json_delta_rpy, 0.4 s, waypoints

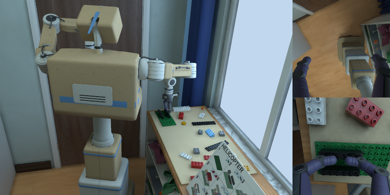R 404 -347 911, 0 0 -100, -93 -37 0, 15, tips 0 -17 130, 0 15 130. L 374 167 1181, 0 0 -100, 0 -100 0, 126, tips 0 75 146, 0 -74 147. Base. Camera -1206 -382 1857, 88 10 -46, 13 -99 3

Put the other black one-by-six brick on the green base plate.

{"right": {"position": {"x": -0.9, "y": 0.9, "z": -19.2}, "rotation": {"roll": 0.0, "pitch": -0.1, "yaw": 0.0}, "grip": 0.14, "thumb": {"thumb_x": 0.0, "thumb_y": -0.3, "thumb_z": 0.3}, "index": {"index_x": 0.0, "index_y": 1.1, "index_z": 0.4}}, "left": {"position": {"x": -1.3, "y": 1.2, "z": 0.2}}}
